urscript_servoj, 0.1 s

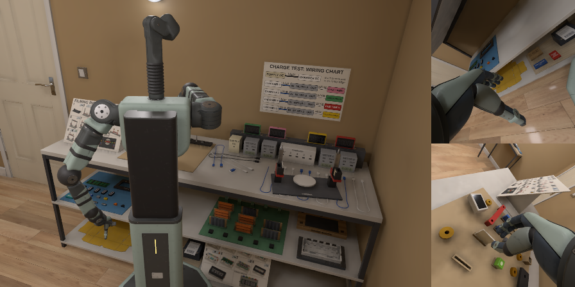R joints 101 -16 9 54 -24 -22 -39, 582 85 894, -1 -2 -100, 35 94 -2, 17, tips 13 25 104, 20 54 105, 5 54 105, -8 34 56. L joints 154 146 -44 65 -26 -1 -131, 167 304 527, 1 -2 -100, -100 0 -1, 81, tips 13 10 103, 18 -89 104, 3 -90 105, -11 -90 102. Torso joints 782. Base. Camera -1147 -175 1620, 91 -5 -40, -4 -100 3
servoj([1.7708, -0.2847, 0.1647, 0.9364, -0.4164, -0.3869, -0.6766]) # right
rq_move(202) # right
set_thumb([0.013, 0.025, 0.104]) # right
set_index([0.020, 0.054, 0.105]) # right
set_middle([0.005, 0.054, 0.105]) # right
set_ring([-0.008, 0.034, 0.056]) # right
servoj([2.6910, 2.5472, -0.7731, 1.1364, -0.4532, -0.0195, -2.2833]) # left
rq_move(0) # left
set_thumb([0.013, 0.010, 0.103]) # left
set_index([0.018, -0.089, 0.104]) # left
set_middle([0.003, -0.090, 0.105]) # left
set_ring([-0.011, -0.090, 0.102]) # left
set_torso([0.782])
set_base([0.000, 0.000, 0.0000])

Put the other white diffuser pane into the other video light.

servoj([1.6591, -0.3113, 0.1657, 0.7781, -0.3851, -0.4314, -0.6774]) # right
set_thumb([0.013, 0.024, 0.104]) # right
servoj([2.6906, 2.5477, -0.7733, 1.1362, -0.4544, -0.0201, -2.2839]) # left
set_base([0.000, 0.000, -0.0001])
